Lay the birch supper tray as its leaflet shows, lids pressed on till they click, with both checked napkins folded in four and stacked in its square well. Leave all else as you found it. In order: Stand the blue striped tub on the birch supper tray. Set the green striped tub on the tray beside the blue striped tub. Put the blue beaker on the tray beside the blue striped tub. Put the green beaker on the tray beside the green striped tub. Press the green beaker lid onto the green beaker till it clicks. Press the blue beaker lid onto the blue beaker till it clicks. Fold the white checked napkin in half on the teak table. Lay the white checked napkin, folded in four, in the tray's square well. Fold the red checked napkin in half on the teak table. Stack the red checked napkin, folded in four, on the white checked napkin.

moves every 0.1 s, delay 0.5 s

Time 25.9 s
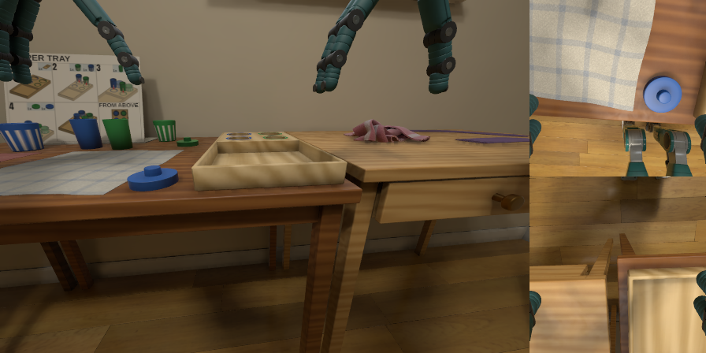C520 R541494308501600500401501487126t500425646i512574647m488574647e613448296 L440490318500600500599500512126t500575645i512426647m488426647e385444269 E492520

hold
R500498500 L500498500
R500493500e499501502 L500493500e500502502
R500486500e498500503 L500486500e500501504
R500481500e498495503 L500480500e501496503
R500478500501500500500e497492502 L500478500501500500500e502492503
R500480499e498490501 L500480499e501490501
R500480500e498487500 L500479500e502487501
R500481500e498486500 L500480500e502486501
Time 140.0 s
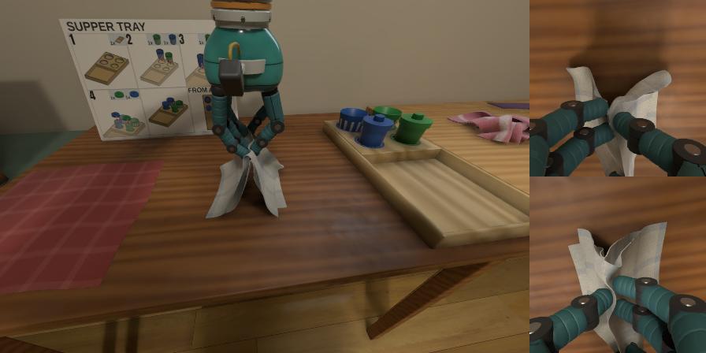C538 R499536310498600509400498500000t500488645i512504646m488502647e573480289 L497535331499600492600501499000t500505644i512484645m488491647e437473291 E500538

R498495475500484500500 L490494473499487499500
R498495476499484499500 L491494474500487499500
R498495478499484499500 L492495476500488500500
R499496482500487499500 L493496480499490500500
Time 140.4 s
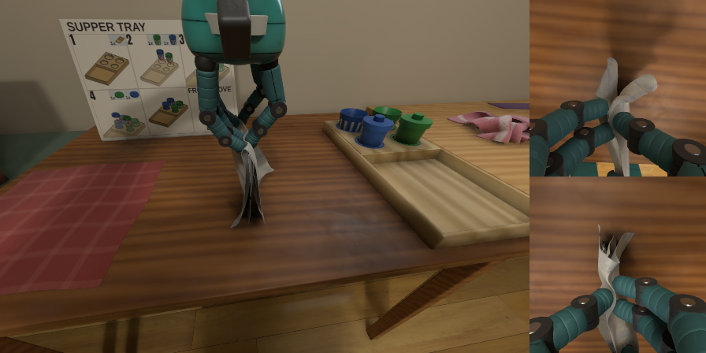C538 R498529301497600509402499481000t500488645i512504646m488502647e574475290 L494528322500600492599501513000t500505644i512484645m488491647e428470290 E500538

R499498487500491500500 L495497486499493500500
R499499493 L497499493
hold
hold
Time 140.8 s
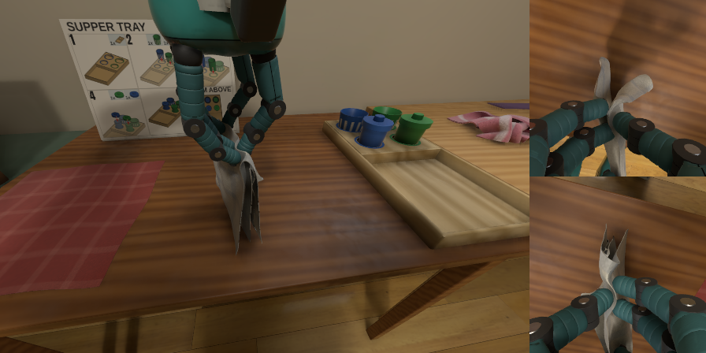C538 R497527290496600508409500458000t500488645i512504646m488502647e574474290 L490526310503600493595500532000t500505644i512484645m488491647e418469287 E500538

hold
hold
hold
L501499500
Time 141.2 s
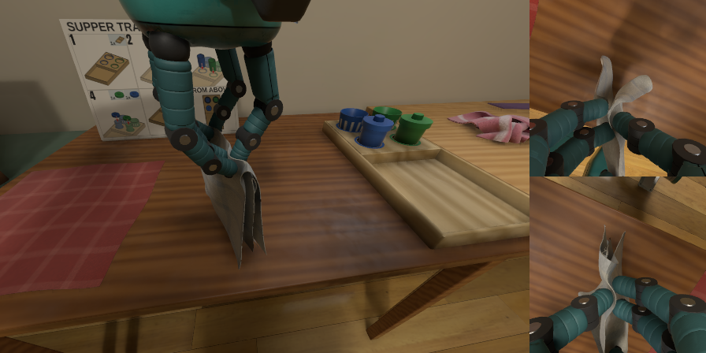C538 R497525285495600507416500445000t500488645i512504646m488502647e573474290 L487525304504600493591500542000t500505644i512484645m488491647e414469286 E500538

hold
hold
hold
hold
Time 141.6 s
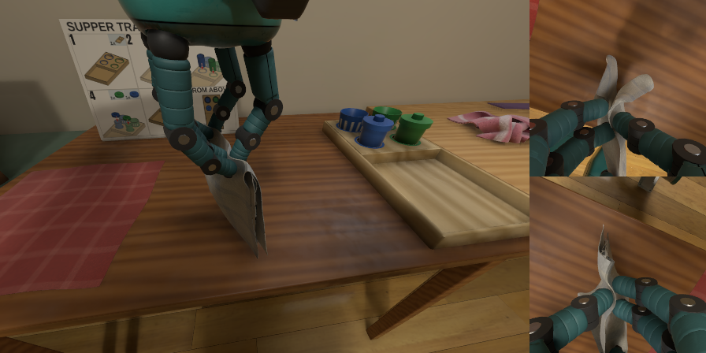C538 R497525285495600507416500445000t500488645i512504646m488502647e573474290 L487525304504600493591500542000t500505644i512484645m488491647e414469286 E500538

B503496495
B507490487
B510482479
B513476472
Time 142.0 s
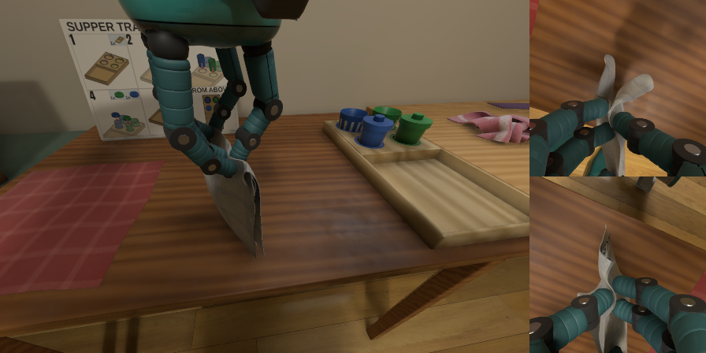C538 R497525285495600507416500445000t500488645i512504646m488502647e573474290 L488524304504600493591500542000t500505644i512484645m488491647e414469286 E500538

L502500501 B516471466
B519468461
B520466459
B519466458
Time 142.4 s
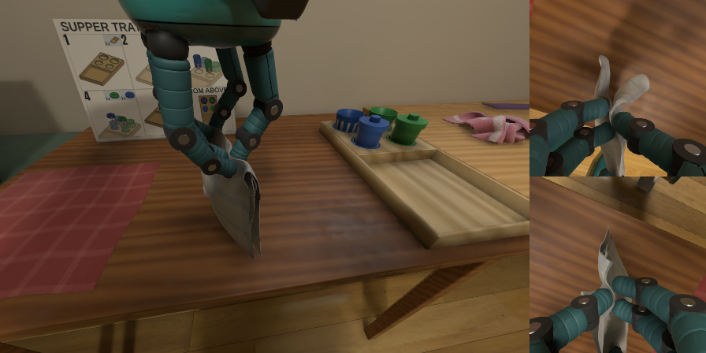C538 R497525285495600507416500445000t500488645i512504646m488502647e573474291 L488524304504600493591500542000t500505644i512484645m488491647e415469286 E500538

B518467460
B517470463
B515474468
B512479475
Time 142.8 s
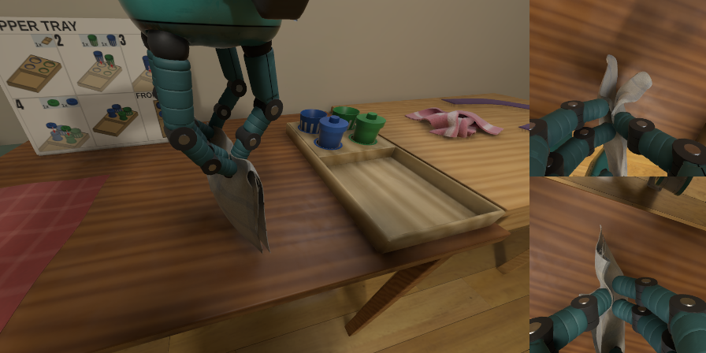C538 R497525285495600507416500445000t500488645i512504646m488502647e573474290 L488524304504600493591500542000t500505644i512484645m488491647e414469286 E500538

B508485483
B504492490
hold
hold
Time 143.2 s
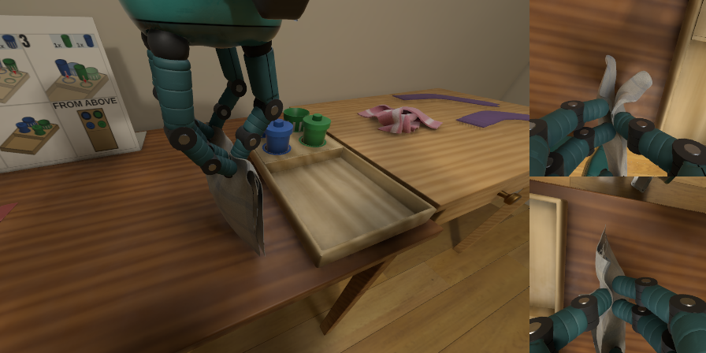C538 R497525285495600507416499445000t500488645i512504645m488502647e573474290 L488524304503600493591500542000t500505644i512484645m488491647e414469286 E500538

hold
hold
hold
hold
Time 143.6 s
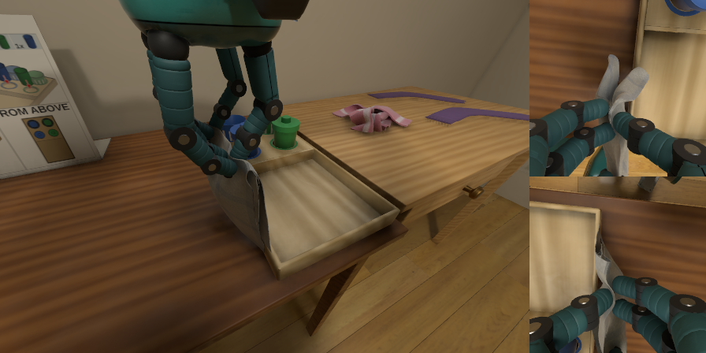C538 R496525285495600507416499445000t500488645i512504645m488502647e572474290 L487524304503600492591500542000t500505644i512484645m488491647e414469286 E500538

hold
hold
hold
R510504506 L510504506
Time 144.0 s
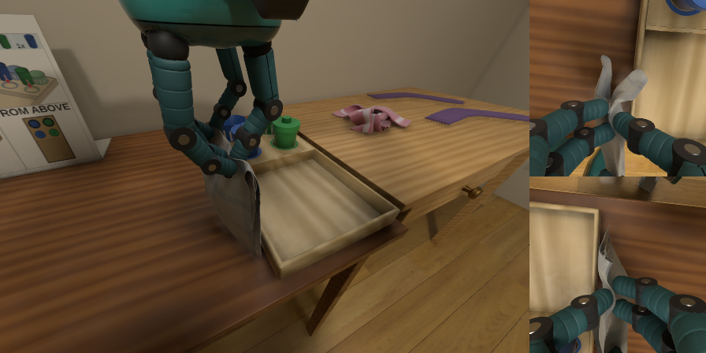C538 R497525285495600507416500445000t500488645i512504645m488502647e573474290 L488524304504600493591500542000t500505644i512484645m488491647e414469286 E500538

R520508513 L520508513
R528511519 L528511518
R532512521 L532513521
R533515521 L533515520
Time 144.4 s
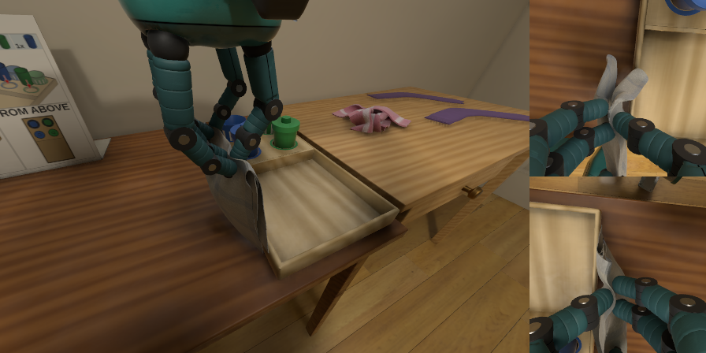C538 R497525285495600507416500445000t500488645i512504645m488502647e573474290 L488524304504600493591500542000t500505644i512484645m488491647e414469286 E500538

R532517520 L532517519
R531521518 L530521518
R530525517 L529525516
R528527515 L528527514
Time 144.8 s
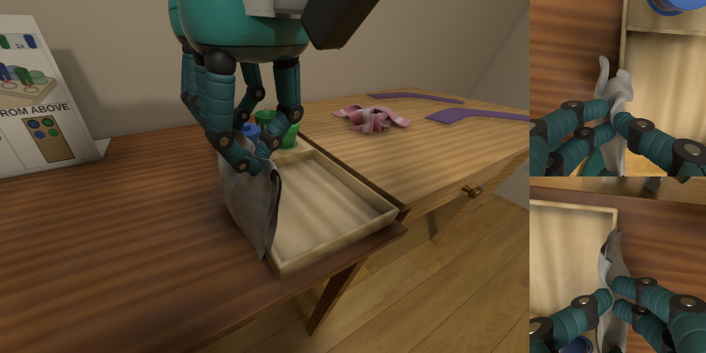C538 R504528289495600507416500445000t500488645i512504645m488502647e581475289 L495527309504600492591500542000t500505644i512484645m488491647e422471289 E500538

R527528513 L527528513
R525528512 L525528512
R522526511 L523527511
R519523509501500499500 L519523509
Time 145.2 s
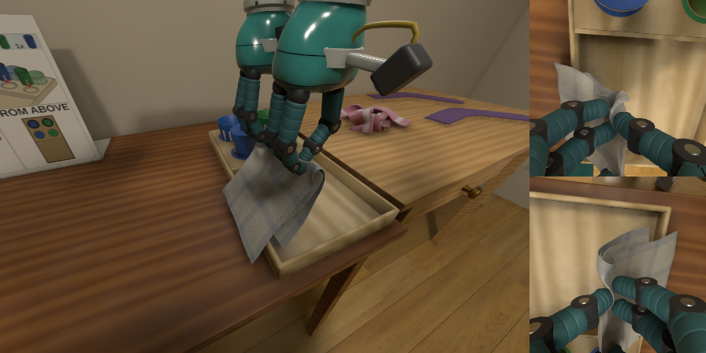C538 R518536298495600506416499445000t500488645i512504645m488502647e595478284 L509535317503600492591500542000t500505644i512484645m488491647e439475291 E500538

R516520507 L516519508
R514517507 L513517507501500500500
R512515506 L512516506
R507509504 L507510503
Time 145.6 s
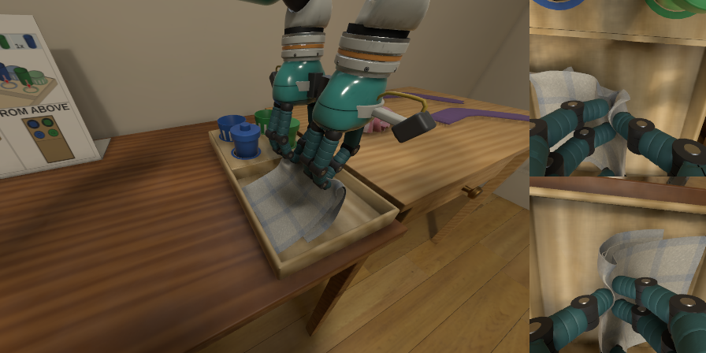C538 R530548304495600506416499445000t500488645i512504645m488502647e604483278 L521547323504600492591500542000t500504644i512484645m488491647e455481290 E500538

hold
R500500500
hold
hold
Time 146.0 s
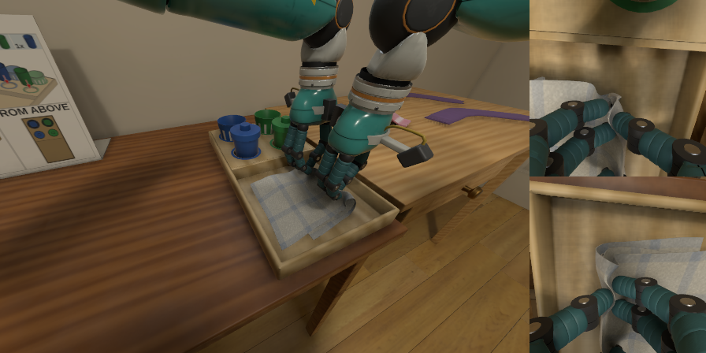C538 R538557307496600507416500445000t500488645i512504645m488502647e608486275 L529556326504600492591500542000t500504644i512484645m488491647e468484286 E500538

hold
hold
Rt500509497i500495498m500492496 Lt500495497i500504499m500508496
Rt500502499i500504500m500503498 Lt500504500i500501501m500500499
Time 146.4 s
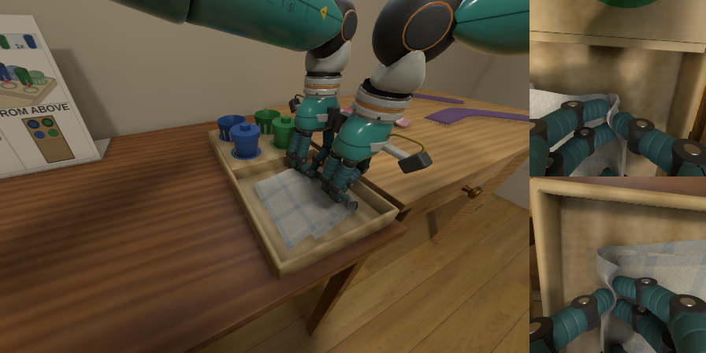C538 R540560308496600507416500445000t500488645i512504645m488502647e608487274 L530559327503600492591500542000t500504644i512484645m488492647e472485285 E500538

Rt500495500i500512501m500514499 Lt500513502i500498502m500492500
Rt500493501i500514501m500516500 Lt500514502m500490500
Rt500492501 Lt500512502i500497501
Rt500496501 Lt500505500
Ri500502500m500502500 Li500499500
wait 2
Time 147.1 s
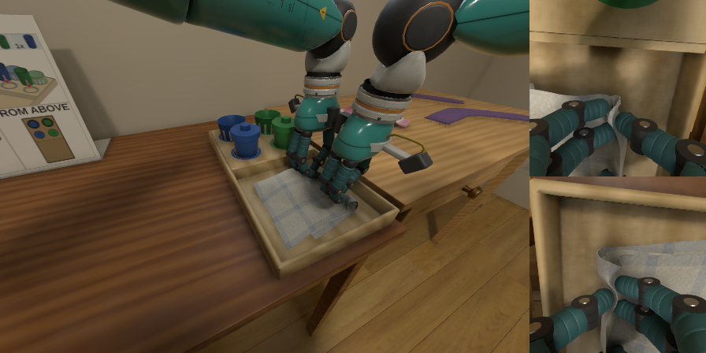C538 R540560308496600507416500445001t500488644i512508646m488505646e608487274 L530559327503600493591500542004t500509644i512484646m488491646e472485285 E500538

R507498503 L508498504
R513494506 L514494507
R510482505 L510481504
R501470501t500496500i500504500m500504500 L500469500t500505500i500495500m500495500
R491464499500497500500t500488500i500512500m500513500e498479506 L484464498500497500500t500512500i500487500m500488500
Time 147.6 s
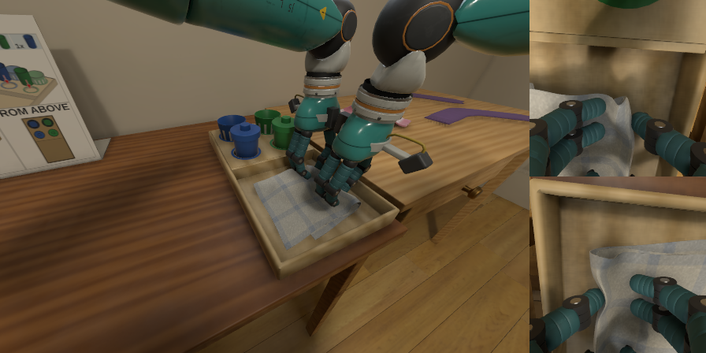C538 R540560308496600507416500445020t500480646i512518647m488518647e608487274 L530559327504600493591500542020t500519645i512482647m488482646e472485285 E500538

R485466498499494499500 L471467494500493500500i500488500
R482474499499491499500 L460475492500489500500
R479482500499489499500i500504500 L453483491500487501500
R478486500500489499500 L449487491500486501500
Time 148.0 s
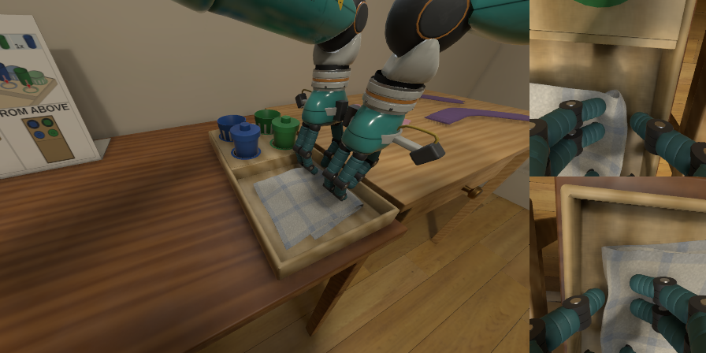C538 R543558310496600507416500445020t500480646i512518647m488518647e611484273 L534557329504600492591500542020t500519645i512482647m488482646e479483282 E500538

R478487500500488499500 L449487491499486501500
R478487499499488499500 L449488491499486501500
R478486500499488499500 L449488491500487501500
R478487500500488499500 L449488491500487501500
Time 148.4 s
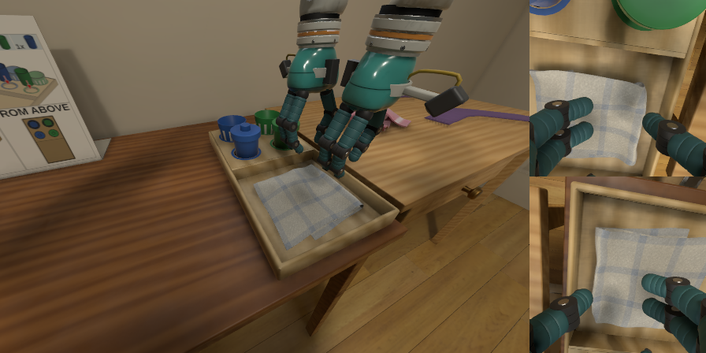C538 R538542309496600506421500438042t500469646i512529647m488529647e608477277 L523541327504600494586500551042t500530645i512471647m488471647e458477290 E500538

R478487500500489499500 L450487491499486501500
R478487499500488499500 L450487492499486501500
R478486499499488499500 L449487492500487501500
R478486500499488500500 L449487491500487501500
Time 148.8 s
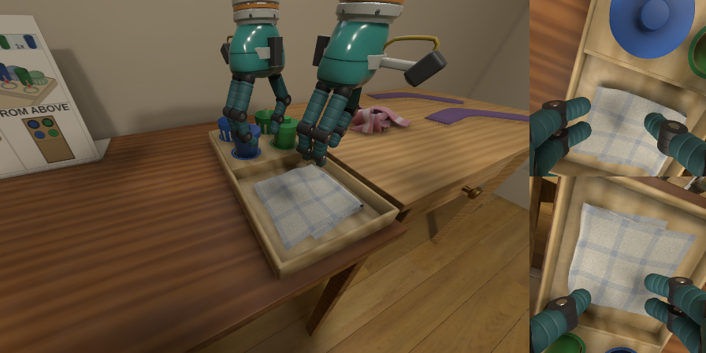C538 R528536309496600504433501425045t500469646i512530647m488531647e600475282 L501535323504600496574500568044t500531645i512469647m488470647e433474291 E500538

R478487500500488500500 L449488491500486501500
R478487500500488499500 L450487491500486501500
R478487500500489499500 L450487491500487501500
R478487500500489499500 L449487492500487501500
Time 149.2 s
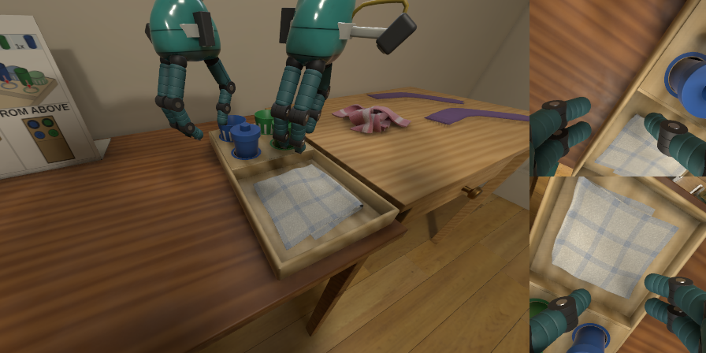C538 R518530309497600503448501415045t500469646i512530647m488531647e591472286 L479530319503600497558501581044t500531645i512469647m488470647e411470285 E500538

R478487499500488499500 L450487492500487501500
R478486499500488499500 L450487492500487502500
R478486500499488499500 L450488491500486502500
R478487500499488499500 L451488491500486501500
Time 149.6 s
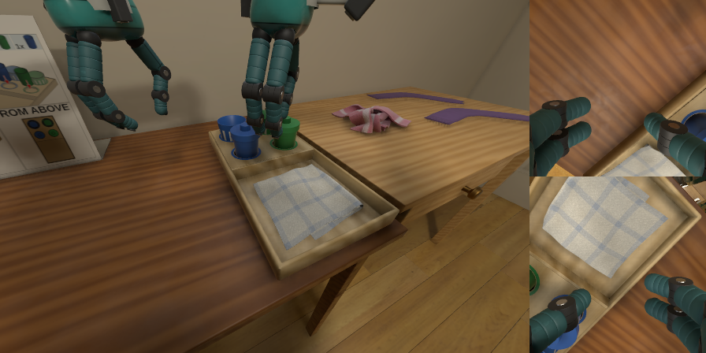C538 R509524309497600502465501406045t500469646i512530647m488531647e582469289 L456524316503600498540500592044t500531645i512469647m488470647e393465273 E500538

R479488500500489499500 L453488492500488501500
R483490500500491500500 L461490494500490501500
R488493500500494500500 L472493495500493501500
R494497500500497500500 L485496498500496501500
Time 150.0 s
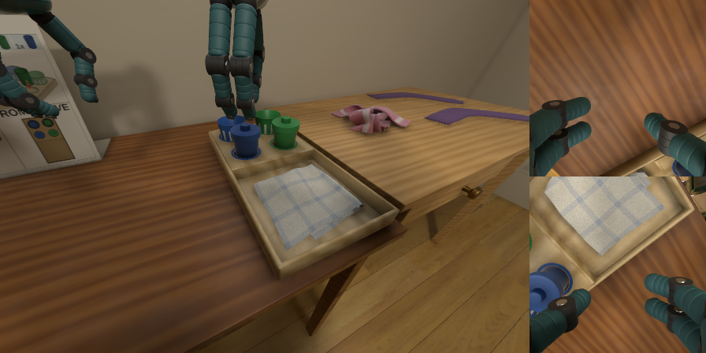C538 R499518309499600501482501402045t500469646i512530647m488531647e572466291 L434518312502600500521500598044t500531645i512469647m488470647e380459259 E500538

hold
hold
L501500500500500500500
E502500
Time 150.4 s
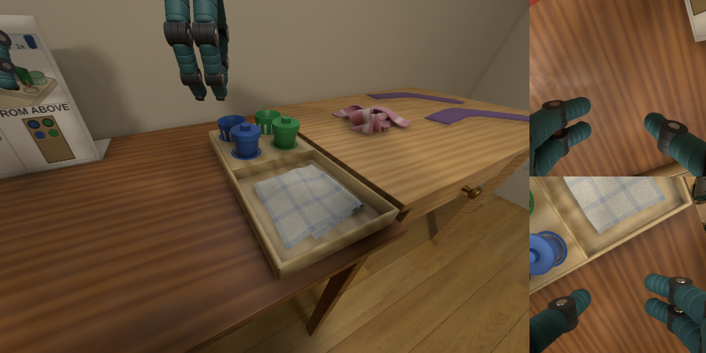C538 R490513309500600500498500400045t500469646i512530647m488531647e562462291 L414513309501600500502500600044t500531645i512469647m488470647e373454246 E500538

E517500
E545500
E576500
E596500
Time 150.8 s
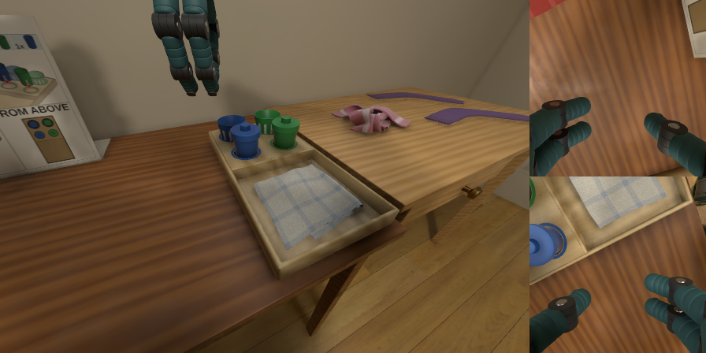C538 R488512309500600500501500400045t500469646i512530647m488531647e560462291 L410512308500600500499500600044t500531645i512469647m488470647e372453244 E500538

E595500
E574500
hold
hold
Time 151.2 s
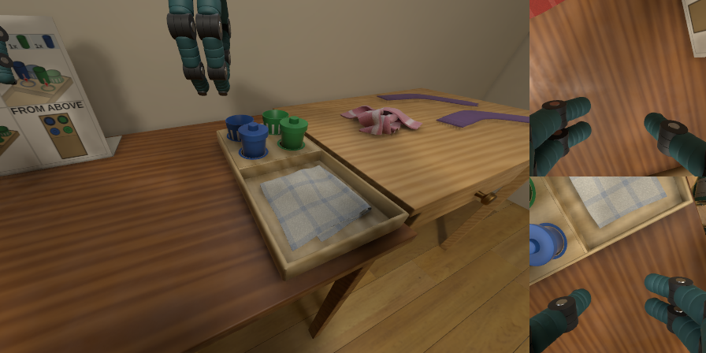C538 R494512310500600500494500400045t500469646i512530647m488531647e564462287 L416512314500600500505500600044t500531645i512469647m488470647e373453253 E504538

hold
hold
hold
hold
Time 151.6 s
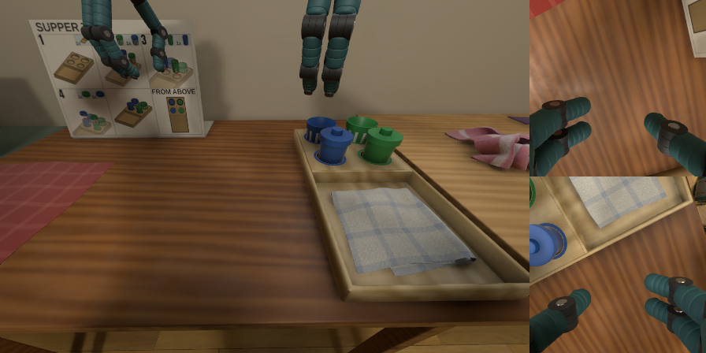C538 R527512308500600500457500410045t500469646i512530647m488531647e584462260 L457512341500600500543500590044t500531645i512469647m488470647e394453301 E526538

hold
B500501501
B499504503
B497508507
B496512511
R498499500 B495517514
B494521518
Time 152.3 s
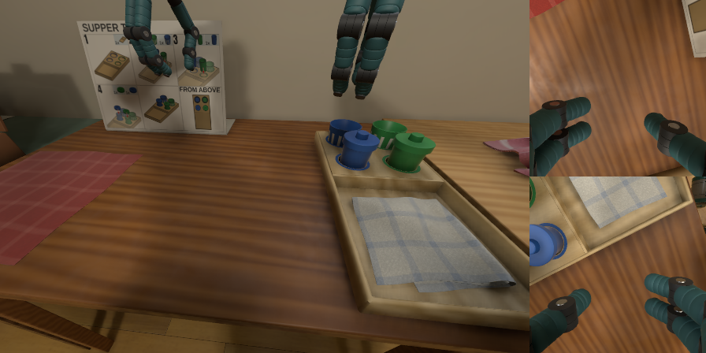C538 R533512306500600500451500413045t500469646i512530647m488531647e586462254 L464512344500600500549500587044t500531645i512469647m488470647e399453308 E530538

L499500501 B493524521
B492527524
B491531526
B490533528
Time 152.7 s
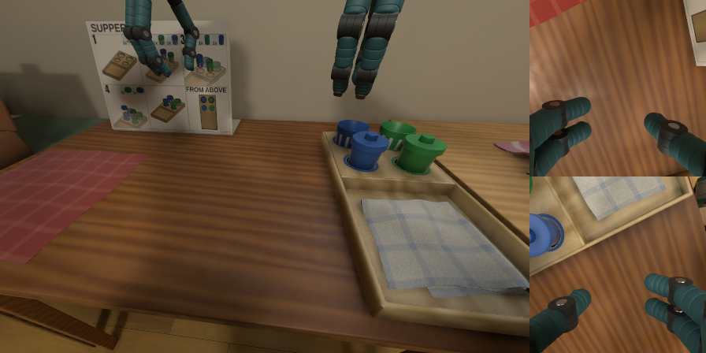C538 R533512306500600500451500413045t500469646i512530647m488531647e585462254 L464512344500600500549500587044t500531645i512469647m488470647e399453308 E530538

B489534530
B489536531
B488537532
B488537532
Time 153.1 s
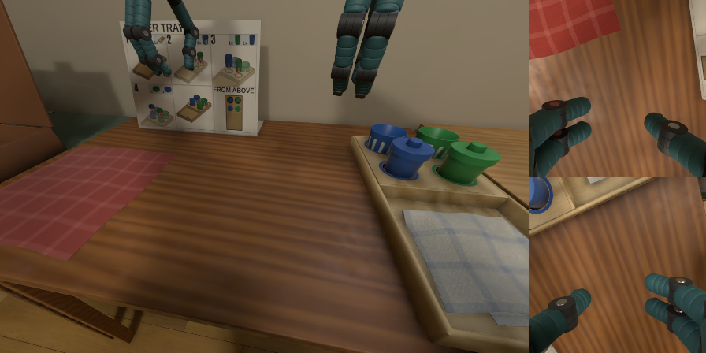C538 R533512306500600500451500413045t500469646i512530647m488531647e585462254 L464512344500600500549500587044t500531645i512469647m488470647e399453308 E530538

B489536532
B489536531
B489535531
B490533529
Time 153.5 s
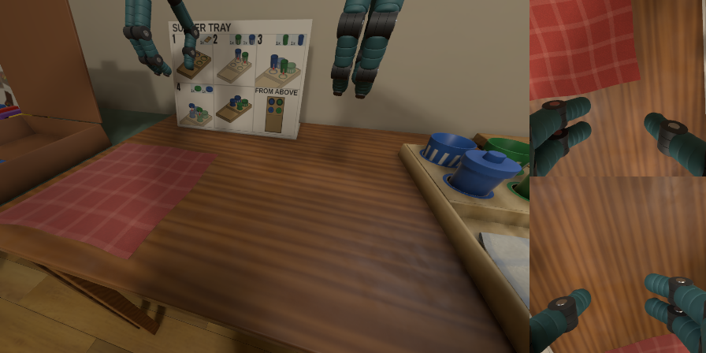C538 R533512306500600500451500413045t500469646i512530647m488531647e585462254 L464512344500600500549500587044t500531645i512469647m488470647e399453308 E530538

B491531527
B491528524
B492525522
B493521519
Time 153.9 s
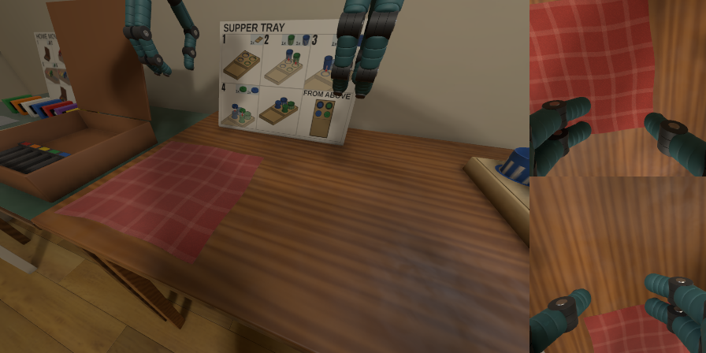C538 R533512306500600500451500413045t500469646i512530647m488531647e585462254 L464512344500600500549500587044t500531645i512469647m488470647e399453308 E530538

B495517515
B496514511
B498510508
B499505505
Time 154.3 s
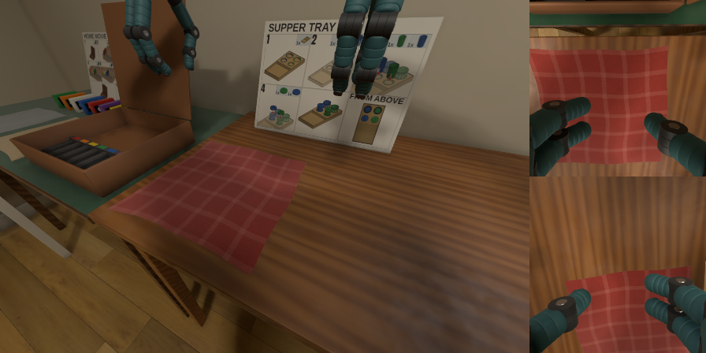C538 R533512306500600500451500413045t500469646i512530647m488531647e586462254 L464512344500600500549500587044t500531645i512469647m488470647e399453307 E530538

hold
hold
hold
hold
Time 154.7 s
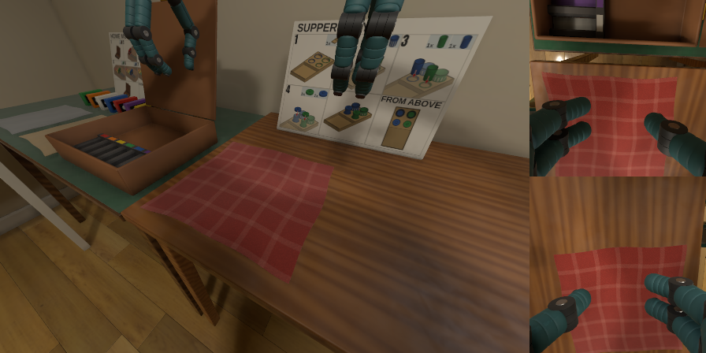C538 R533512306500600500451500413045t500469646i512530647m488531647e585462255 L464512344500600500549500587044t500531645i512469647m488470647e398453308 E530538

hold
R499511500t500505500i500495500m500495500 L502511498t500496500i500505500m500505500
R499524500 L505523496
R499536500t500505500i500495500m500494500 L507535495t500496500i500505500m500505500
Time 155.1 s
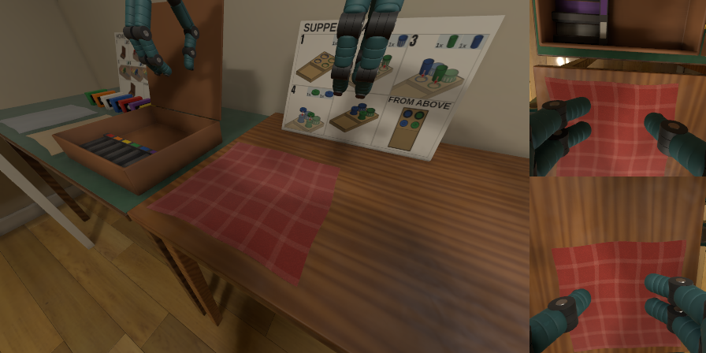C538 R533512306500600500451500413045t500469646i512530647m488531647e585462254 L464512344500600500549500587044t500531645i512469647m488470647e399453308 E530538

R498543500500499500500t500504499m500497499 L509542494i500502500m500501500
R497548500t500501500i500499500m500499500 L509547492499499500500t500494499i500505499m500504499
R498548500i500499500m500499500 L509548492t500499500i500502500m500501500
R498548500 L509548492t500495499i500505499m500505499
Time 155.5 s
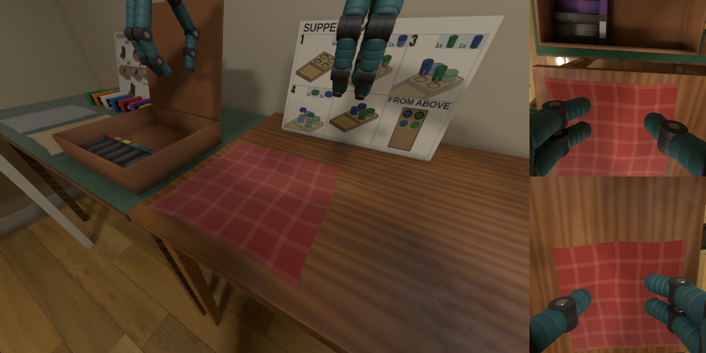C538 R533514306500600500451500413043t500469646i512530647m488530647e586463254 L465514344500600500549500587043t500531645i512470647m488471647e399453308 E530538

R498548500 L509546492t500501501i500499501m500499501
R498543500500499500500e494520498 L507541494
R499536500 L505535496500499500500
R500528500 L502529498i500499500m500499500
